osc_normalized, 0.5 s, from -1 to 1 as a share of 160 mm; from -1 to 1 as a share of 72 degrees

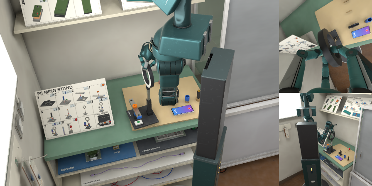R 316 -304 392, 31 -13 -94, -89 30 -34, 16, tips 0 -13 149, 21 12 151, -10 6 148. Base. Camera -245 1002 1375, 33 -70 -64, -93 -37 -7

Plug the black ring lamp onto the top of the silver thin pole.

[0.004, 0.001, 0.086, -0.005, -0.011, 0.001, 0.99, 0.000, 0.000, 0.000, 0.000, 0.000, 0.000, 0.000, 0.000, 0.000, 0.000, 0.000, 0.000]
